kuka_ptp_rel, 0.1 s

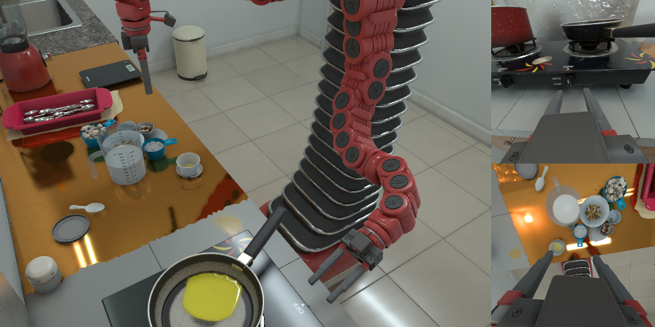R joints 36 37 -29 5 21 -39 46, 647 -65 276, 0 0 -100, -27 -96 0, 80. L joints 87 5 -17 22 35 -28 -73, 542 571 68, 93 11 -34, 12 -99 1, 41. Torso joints 688. Camera 907 871 799, -39 -65 -66, -85 52 0

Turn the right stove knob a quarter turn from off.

L: PTP_REL {A1 0.23, A2 0.15, A3 0.05, A4 -0.20, A5 0.33, A6 0.08, A7 -0.09}
L: GRIP(39.5)
